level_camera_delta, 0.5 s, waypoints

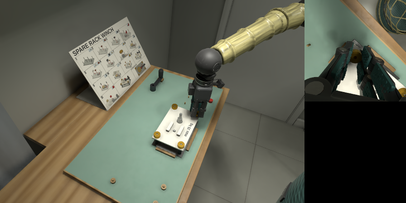R 194 605 585, 1 100 -1, -4 -1 -100, 20. Camera 701, 1 69 72, 100 -2 0

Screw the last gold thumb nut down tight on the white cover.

R500503500501500500490
